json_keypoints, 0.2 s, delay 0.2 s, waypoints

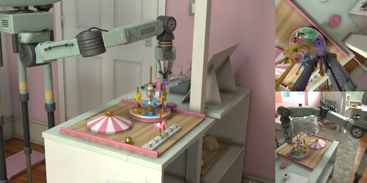R 649 383 929, 1 1 -100, 57 82 2, 13. Base. Camera 1714 -915 1364, -66 70 -28, 72 69 1
{"arm": {"points": [648.6, 381.4, 1048.8, 640.1, 369.4, 928.6, 658.9, 396.5, 929.1]}, "base": [0.0, 0.0, 0.000]}

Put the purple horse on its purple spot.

{"arm": {"points": [642.4, 376.8, 1000.8, 639.3, 369.3, 880.7, 645.3, 388.5, 881.0]}, "base": [-0.6, 0.2, 0.000]}
